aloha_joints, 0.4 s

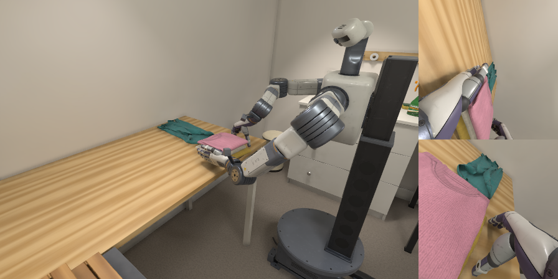R joints 85 -17 -96 86 -128 100 -67, 435 202 802, 0 0 -100, 98 -19 0, 96, tips 15 -12 123, 21 105 124, 4 106 125, -12 106 122, -28 104 102. L joints 47 104 -97 111 58 51 134, 409 419 883, 47 -83 29, -85 -33 42, 30, tips 55 -104 74, 27 -144 97, 4 -153 102, -18 -145 97, -40 -123 85. Torso joints 560. Base. Camera -100 1161 1315, 55 -72 -42, -79 -61 1
[0.817, 1.820, -1.701, 1.943, 1.014, 0.887, 2.345, 0.31, 0.055, -0.104, 0.074, 0.027, -0.144, 0.097, 0.004, -0.153, 0.102, -0.018, -0.145, 0.097, -0.040, -0.123, 0.085, 1.477, -0.299, -1.684, 1.505, -2.241, 1.754, -1.164, 1.00, 0.015, -0.012, 0.123, 0.021, 0.105, 0.124, 0.004, 0.106, 0.125, -0.012, 0.106, 0.122, -0.028, 0.104, 0.102, 0.560, 0.000, 0.000, 0.000]

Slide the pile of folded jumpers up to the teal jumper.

[0.819, 1.827, -1.707, 2.004, 1.050, 0.861, 2.284, 0.31, 0.055, -0.104, 0.074, 0.027, -0.143, 0.097, 0.004, -0.153, 0.102, -0.018, -0.144, 0.098, -0.040, -0.123, 0.085, 1.477, -0.299, -1.684, 1.505, -2.241, 1.754, -1.164, 1.00, 0.015, -0.012, 0.123, 0.021, 0.106, 0.124, 0.004, 0.107, 0.125, -0.012, 0.107, 0.122, -0.028, 0.105, 0.102, 0.560, 0.000, 0.000, 0.000]
